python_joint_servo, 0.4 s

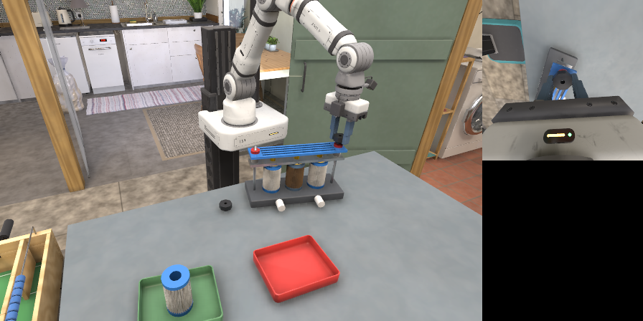R joints -5 26 91 0 63 -93, 614 44 191, 0 0 -100, 99 14 0, 34. Torso joints 494. Camera 1187 -577 583, -76 40 -51, 46 89 0
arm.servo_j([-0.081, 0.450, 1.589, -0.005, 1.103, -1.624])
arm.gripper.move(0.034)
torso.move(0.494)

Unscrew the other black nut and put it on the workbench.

arm.servo_j([-0.084, 0.451, 1.581, -0.005, 1.115, -2.541])
arm.gripper.move(0.000)
